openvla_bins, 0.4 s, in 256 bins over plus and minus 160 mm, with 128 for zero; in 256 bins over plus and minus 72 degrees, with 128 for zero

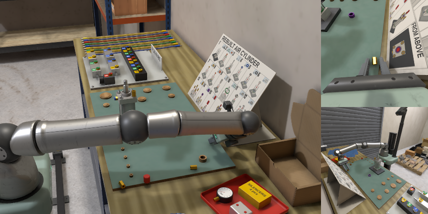R 203 118 1379, -32 31 90, 89 -23 39, 28. Base. Camera 1667, -1 -87 -49

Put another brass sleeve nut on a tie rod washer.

128 128 128 128 128 128 39 128 128 128
